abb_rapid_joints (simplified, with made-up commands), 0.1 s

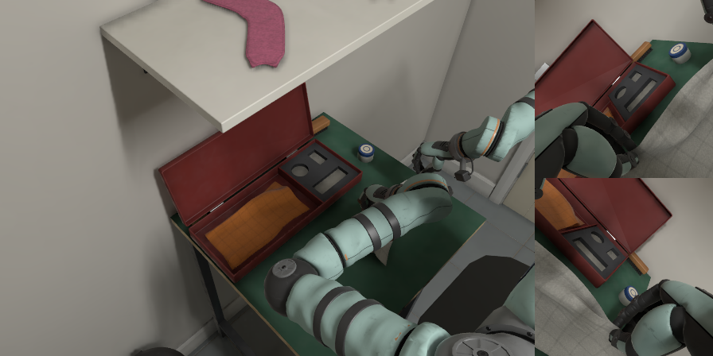R joints 56 79 -75 141 51 -82 115, 382 -228 117, 2 2 -100, 100 0 2, 0, tips 14 38 102, 17 50 104, 3 50 104. L joints 68 20 -74 115 70 -126 140, 385 -54 117, 2 -3 -100, -100 5 -3, 0, tips 14 -38 102, 17 -49 104, 3 -48 103. Torso joints 277. Base. Camera 110 470 919, 49 -40 -77, -67 -74 -4
T_ROB_R: MoveAbsJ [56.3,78.9,-75.2,141.3,50.7,-82.3,114.6], v10, fine, tool0;
T_ROB_R: g_MoveTo 0.0;
T_ROB_R: Set_thumb [13.5,37.6,101.5];
T_ROB_R: Set_index [16.9,50.2,104.4];
T_ROB_R: Set_middle [3.1,49.7,103.6];
T_ROB_L: MoveAbsJ [67.5,19.6,-74.2,114.6,70.3,-125.9,140.5], v10, fine, tool0;
T_ROB_L: g_MoveTo 0.0;
T_ROB_L: Set_thumb [13.7,-37.6,101.8];
T_ROB_L: Set_index [17.4,-49.4,104.5];
T_ROB_L: Set_middle [3.2,-48.4,103.5];
Set_torso [276.7];
Set_base [0.0,0.0,0.0];

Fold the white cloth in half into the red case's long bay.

T_ROB_R: MoveAbsJ [61.9,71.5,-73.8,140.4,60.4,-92.1,120.4], v300, fine, tool0;
T_ROB_R: Set_thumb [14.6,44.4,98.6];
T_ROB_R: Set_index [16.7,42.6,101.6];
T_ROB_R: Set_middle [3.2,47.7,102.8];
T_ROB_L: MoveAbsJ [67.6,27.1,-70.9,120.2,74.5,-126.0,139.9], v300, fine, tool0;
T_ROB_L: Set_thumb [14.0,-44.8,99.0];
T_ROB_L: Set_index [17.3,-41.6,101.6];
T_ROB_L: Set_middle [3.3,-47.0,102.8];
Set_base [-0.1,0.1,0.0];
